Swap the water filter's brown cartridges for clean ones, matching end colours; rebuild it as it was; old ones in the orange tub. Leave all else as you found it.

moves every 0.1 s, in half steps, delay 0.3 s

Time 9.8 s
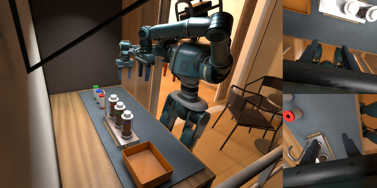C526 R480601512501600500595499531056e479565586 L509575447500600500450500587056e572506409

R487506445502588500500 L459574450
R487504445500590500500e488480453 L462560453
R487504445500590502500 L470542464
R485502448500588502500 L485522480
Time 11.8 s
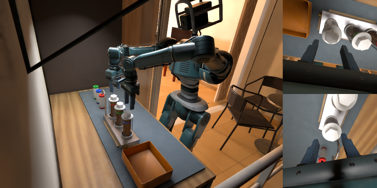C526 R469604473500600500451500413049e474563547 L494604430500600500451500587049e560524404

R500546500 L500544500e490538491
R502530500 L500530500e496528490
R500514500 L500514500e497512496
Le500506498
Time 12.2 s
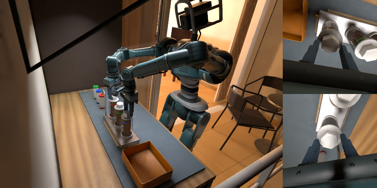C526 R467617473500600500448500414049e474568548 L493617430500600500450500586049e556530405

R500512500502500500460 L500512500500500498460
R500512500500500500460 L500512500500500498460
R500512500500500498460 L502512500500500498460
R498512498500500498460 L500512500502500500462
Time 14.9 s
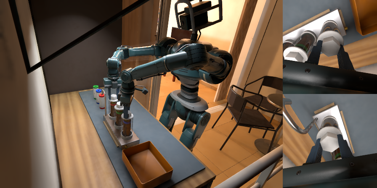C526 R467618473499600501586500552036e474564548 L491618430498600500507500400036e556532404

R498500500498388498500 L514500510503388495500e500500500
R498500500498388500500 L514500512504388497500
R498500500498392500500 L512500512504390497500e503504495
R498500500498390500500 L510500513504388497500e503504495
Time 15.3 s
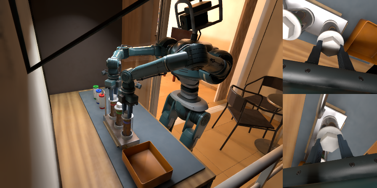C526 R467618473500600500520500598036e474563548 L491618429498600498579500439036e556531405

R498500500498390500500 L508500513504390499500
R498500500498388498500 L506500513504388499500
R498500500498396498500 L504500513504396501500
R498500500498434498500 L504500513504434501500
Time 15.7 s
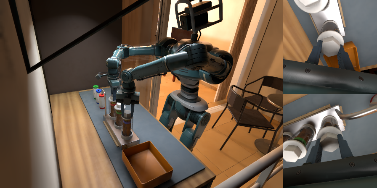C526 R467618473500600501453499588036e474563548 L492618429499600498600501505036e556532404

R498500500498476498500 L502500512502476502500
hold
hold
R498500500498500498513 L500500512502502500513
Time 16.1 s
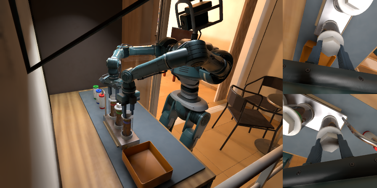C526 R467618473499600501407499537036e474562548 L493618429500600499572501569036e555529406

hold
L499500506502502502500
hold
R502500498500508500500 L502500498500508500500
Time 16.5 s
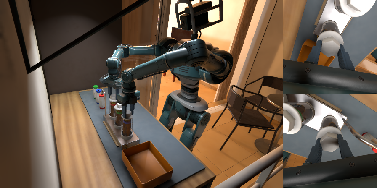C526 R467618473499600501407499536038e474562548 L493618430501600499572500570042e555529407

R502500498500546500500 L500500498500546500500
R502498500500586500500 L498498500500586500500
R502496500500606500500 L498498498502606500500
R500496500500610500500 L498498498500610500500
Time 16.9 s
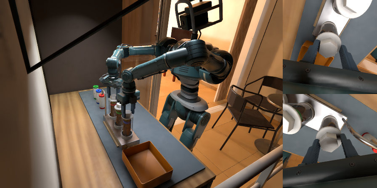C526 R467618473500600501407500538049e474562548 L493618430500600500574500568049e555529406

R500498500502610500500 L498498498500610500500
R500498500502608500500 L498496498500608500500
R502498498500610500500 L497496496502608500500e503510493
R502496500500610500500 L498498498500610500500
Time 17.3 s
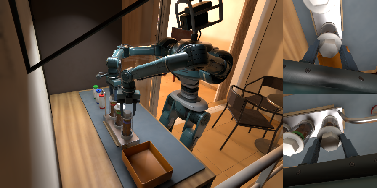C526 R467617473500600500454500589049e474563548 L493617430500600500600500504049e556533404

R500498500500608500500 L498500500500610500500
R500500500500610500500 L500500500500610500500
R500502500502610498500e500498500 L500500498502610500500
R500500500502608498500 L500500500502608500500
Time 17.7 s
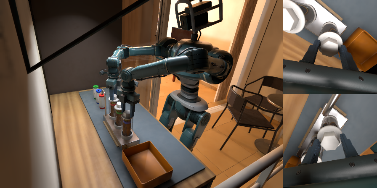C526 R468617473500600500532500595049e474563548 L492617430500600500572500431049e557536402

R500500500502608500500 L500500500500608500500
R500500500500610500500 L500500502500610500500
R500500500500610500500 L500500500500610500500
R500500500502610500500 L500500500502610500500e500508498
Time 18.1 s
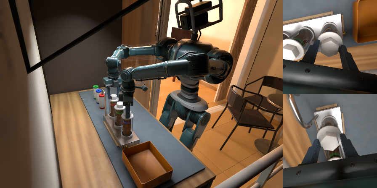C526 R467617473500600500590500543049e474563548 L492616430500600500500500400049e557539400

R500500500502608500500 L500502500500608500500
R500500500502610500500 L500500500500610500500
R500500500502608500500 L500500500500608500500
R500500500502610500500 L500500500502610500500
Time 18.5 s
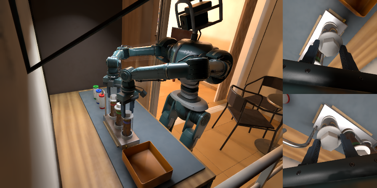C526 R468617473500600500594500465049e474565548 L492617430500600500428500431049e558542399

R500500500500610500500 L500500500502610500500
R500500500500608500500 L500500500500608500500e498504500
R500500500502608500500 L500500500500608500500
R500500500502610500500 L500500500500608500500
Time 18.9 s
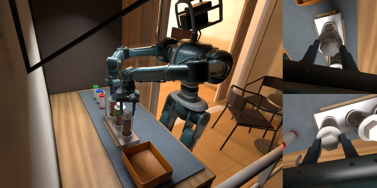C526 R468617473500600500539500408049e474566548 L492617430500600500400500504049e558544398

R500500500502610500500 L500500500500610500500
R500500500502602500500 L500500500500604500500
R500500500500564500500 L500500500500564500500
L500502500500524500500
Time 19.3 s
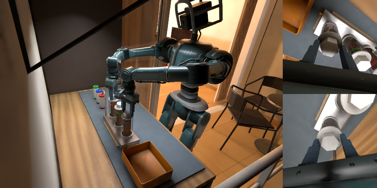C526 R468617473500600500461500408049e474567548 L492616430500600500433500574049e558546398

R500500500500504500500 L500500500
R500500500500500500460 L500500500500500500460
R500500500500500500460 L500500500500498500460
R500500500500500500460 L500500500500498500460
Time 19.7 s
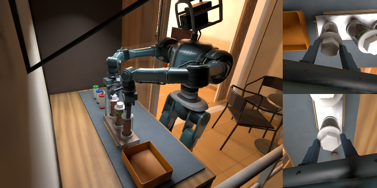C526 R468617473500600500422500437049e474568548 L492617430500600500477500597049e559547397

R500500500500500500464 L500500500500500500464
R500500500500492500500 L500500500500494500500
R500500500500454500500 L500500500500456500500e500488502
R500500500500414500500 L500500500500414500500
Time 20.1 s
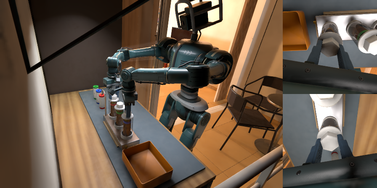C526 R468617473500600500422500438036e474568548 L492617430500600500476500597036e559547397

R500500500500396500500 L500500500500394500500
R500500500498390500500 L500500500500390500500
R500500500498390500500 L500500500500390500500
R500500500498392500500 L500500500500390500500
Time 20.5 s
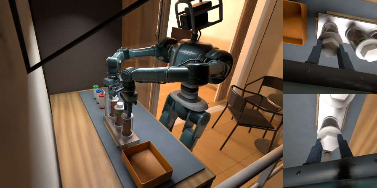C526 R468617473500600500445500416035e474568548 L492617430500600500448500585035e558546398

R500500500498392500500 L500500500500390500500e497488505
R500500498498390500500 L500500500500392500500
R500500498498390498500 L500500500500392500500
R500500498496390499500 L500500500500388500500
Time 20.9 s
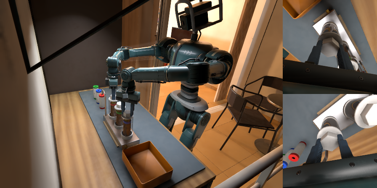C526 R468616473500600501533501405035e474566548 L492616430500600500400500510035e558544398

R500500498496392499500 L500500500500390500500e495484507
R500500498496388499500 L500500500498390500500
R502500498496390499500 L500500500498392500500
R502500498498392498500 L500500500498390498500
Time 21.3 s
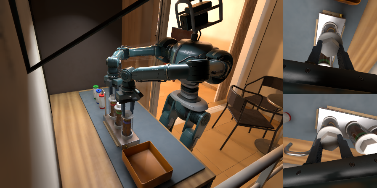C526 R468616473499600501586501449035e474565548 L492616430500600500417500444035e558543399

R502500498497390496500 L500500500498390498500
R502500498497390496500 L500500500498390500500e495484509
R502500498497390496500 L500500500498390500500
R502500498498390498500 L500500500498390498500
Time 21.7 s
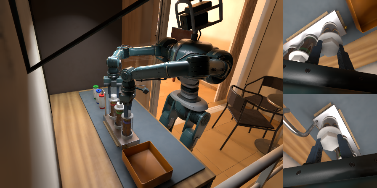C526 R467616473499600501596501527035e474564548 L492616430500600500485500401035e558540400

R502500498498390498500 L500500500500390498500e494482511
R502500500498390498500 L500500500500388498500
R504500499498390498500 L500500500500390498500
R504500499498390498500 L500500500500390498500
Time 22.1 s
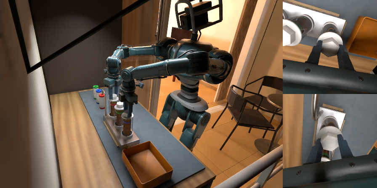C526 R467616473499600501547500588035e474563548 L492616430499600500560501420035e557537401

R504500499500390498500 L500500500500390498500
R502500500500390498500 L500500500500390498500
R502500500500390498500 L500500500500390498500e493476519
R502500500500396498500 L500500500500396498500
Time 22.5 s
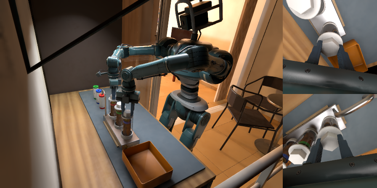C526 R467616473499600500469499595035e474562548 L492616430499600500599501489035e557533403

R502500500500434498500 L500500500500436498500
L500500500500476498500
hold
hold
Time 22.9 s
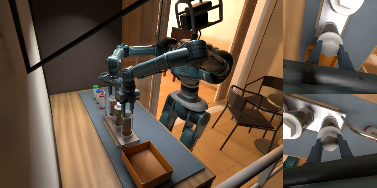C526 R467616473499600500410499544035e473562548 L492616430499600500577501564035e556528406

R502500502500500498514 L500500500500502498514
hold
R500500500 L500500500500500500500
hold
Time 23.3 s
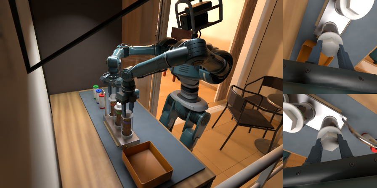C526 R467616473499600500406499535035e473561548 L492616430500600500570500572035e556528407

R500500500500508498500 L500500500500508500500
R500500500500544498500 L500500500500544500500
R498500500500586500500 L500500500500584500500
R500500500502606500500 L500500500500604500500
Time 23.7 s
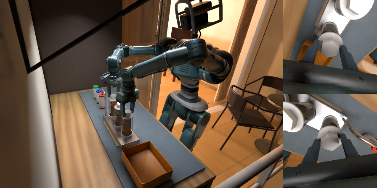C526 R468616473500600500406499535049e473562548 L492616430500600500570500571049e555528407

R500500500502608500500 L500500500500608500500
R500500500502610500500e500494498 L500502500500610498500
R500500500500608500500 L500500500500610498500
R500500498500608500500 L500500500502608500500
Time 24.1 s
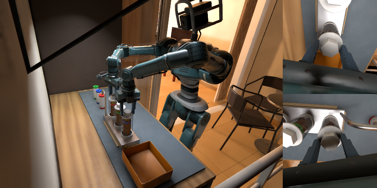C526 R468616473500600500444500583049e474562548 L492616430499600500598500518049e556532404

R500500500502608500500 L500500500502608500500
R500500500502610500500 L500500500500610500500
R500502500500610500500 L500500500500610502500
R500500500500608500500 L502502500500608500500e503506495
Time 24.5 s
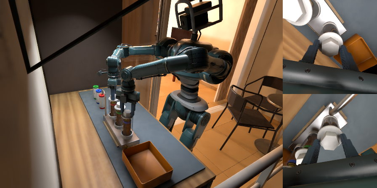C526 R468616473500600500511500599049e473562548 L492616430500600500586500450049e557535402

R500500500500610500500 L500500500500610500500
R500500500502608500500 L498498500500608500500
R500500500502608500500 L500500500502608500500
R500500500502610500500 L500502500502610500500
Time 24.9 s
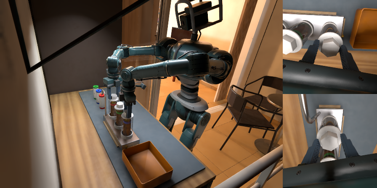C526 R468616473500600500579500561049e474563548 L492616430500600500523500403049e557538400

R500500500500608500500 L500500500500608500500
R500500500500610500500 L500500500500610500500
R500500500500610500500 L500500500500610500500e500508498
R500500500502610500500 L500500498500608500500
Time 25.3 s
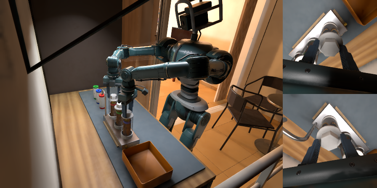C526 R468616473500600500599500486049e474564548 L492616430500600500446500416049e558541399

R500500500502610500500 L500500500500610500500
R500500500502608500500 L500500500502610500500
R500500500500610500500 L500500500500610498500
R500500500500610500500 L500500500500610500500e498504500
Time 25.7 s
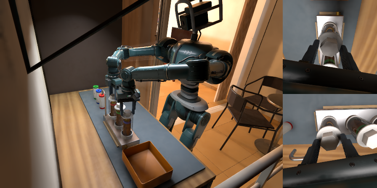C526 R468616473500600500558500418049e474565548 L492616430500600500402500481049e558543398

R500500500502608500500 L500502502500608500500
R500500500502610500500 L500500500500610500500
R500500500500602500500 L500500500500602500500
R500500500500564500500 L500500500500564500500
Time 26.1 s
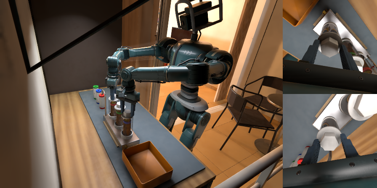C526 R468616473500600500481500402049e474566548 L492616430500600500418500557049e558545398

hold
hold
R500500500500500500460 L500500500500500500460
R500500500500500500460 L500500500500500500460
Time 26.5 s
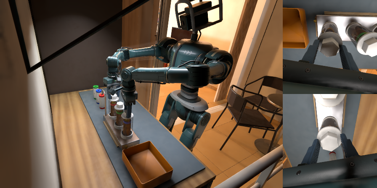C526 R468616473500600500423500436049e474568548 L492616430500600500473500596049e559547397

R500500500500500500460 L500500500500500500460
R500500500500500500460 L500500500500500500462
hold
hold
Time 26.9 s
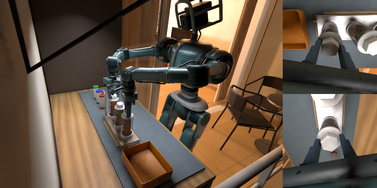C526 R468616473500600500423500436040e474568548 L492616430500600500474500596038e559547397

R500500500500492500500 L500500500502492500500
R500500500500456500500 L500500500500456500500
R500500500500416500500 L500500500500414500500e498492502
R500500500498394500500 L500500500500394500500
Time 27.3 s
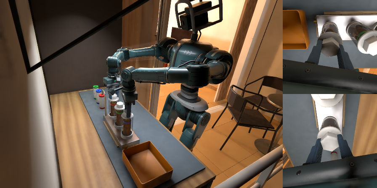C526 R468616473500600500423500436035e474568548 L492616430500600500473500596035e559547397

R498500500498390500500 L498500500500392500500
R498500498498390500500 L498500500500390500500e499486504
R498500498498392500500 L500500500500390500500
R500500498498390500500 L500500500500390500500
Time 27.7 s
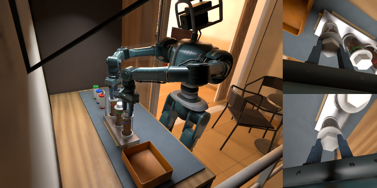C526 R468616473500600500475500403035e474567548 L492616430500600500422500563035e558546398

R500500498498390498500 L500500500500392500500
R500500498498392498500 L498500500498392500500
R499500496498390498500 L498500500498390500500e497484507
R499500496496392499500 L498500500498390500500
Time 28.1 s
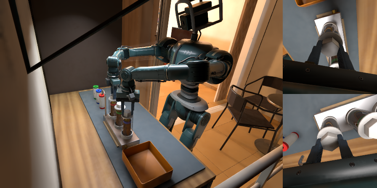C526 R468616473499600501560501420035e474565548 L492616430500600500402500478035e558543398

R499500496496392499500 L498500500498390500500
R501500496498390498500 L498500500498390500500
R501500496497390496500 L498500500498392500500
R501500496497390496500 L500500500498392500500e495482509
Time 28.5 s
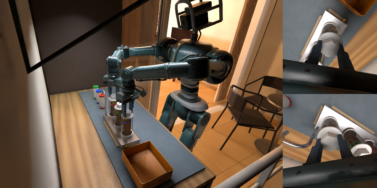C526 R467616473499600501598501478035e474564548 L492616430500600500441500419035e558541399

R501500496497390496500 L498500500498390500500
R503500495497390496500 L498500500498390498500
R503500495497390496500 L498500500498390498500
R503500495497390496500 L500500500498390498500
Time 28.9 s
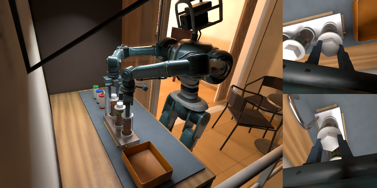C526 R467616473499600501583501555035e474563548 L492616430500600501517501401035e558539400

R504500497497390496500 L500500500498392498500e494480513
R504500497499390496500 L500500500498390498500
R504500497499390496500 L500500500498390498500
R504500499500390498500 L500500500500390498500
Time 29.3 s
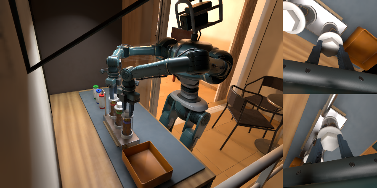C526 R467615473499600500518500598035e474563548 L492616430499600501583501444035e557536401

R504500499500390498500 L500500500500390498500
R504500499500390498500 L500500500500390498500e491478518
R504500499500398498500 L500500500500398498500
R504500499500434498500 L500500500500434498500
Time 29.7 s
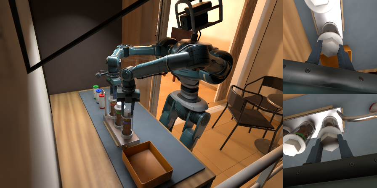C526 R467615473499600500441499581035e473562548 L492615430499600500598501522035e557532403

R502500500500474498500
L500500500500496498500
hold
hold
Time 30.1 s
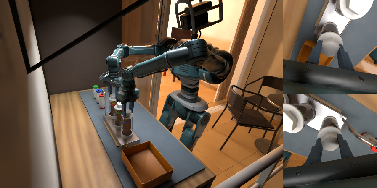C526 R467615473499600500406499535035e473561548 L492615430499600500569501572035e556528406

R502500500500500498514 L500500500500500498514
hold
hold
hold
R500500502500508500500 L500500500500508500500
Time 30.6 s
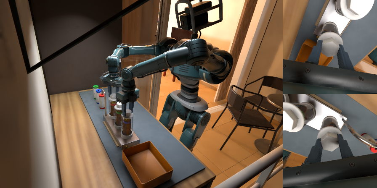C526 R467615473499600500406499534041e473561548 L492615430499600500569501573036e556528406

R500500502500544500500 L500500500500542500500
R500500500500580500500 L500500500500580500500
R500502498502598500500 L500500500500598500500
R500502498502602498500 L500500500500602500500
